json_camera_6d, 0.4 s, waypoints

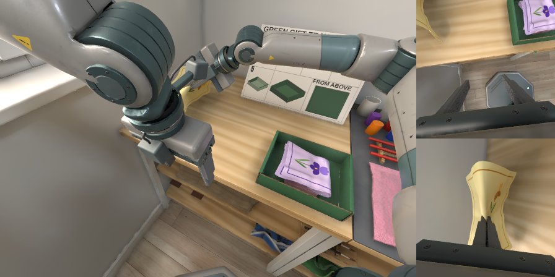R -70 -184 627, -67 19 72, 54 79 30, 2. L -42 65 379, 12 54 83, 88 34 -34, 90. Base. Head -10 45. Camera 446, 0 -71 -71
{"right": {"position": [-0.070, -0.184, 0.627], "rotation": [0.509, -0.588, 0.628, 0.543, 0.786, 0.296], "gripper": 0.002}, "left": {"position": [-0.042, 0.065, 0.379], "rotation": [0.469, -0.771, 0.431, 0.875, 0.340, -0.344], "gripper": 0.090}, "base": [0.000, 0.000, 0.000], "head": [-0.174, 0.784]}

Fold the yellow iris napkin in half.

{"right": {"position": [-0.070, -0.183, 0.628], "rotation": [0.508, -0.586, 0.631, 0.531, 0.790, 0.307], "gripper": 0.000}, "left": {"position": [-0.042, 0.065, 0.379], "rotation": [0.469, -0.771, 0.431, 0.875, 0.340, -0.344], "gripper": 0.090}, "base": [0.000, 0.000, 0.000], "head": [-0.173, 0.784]}
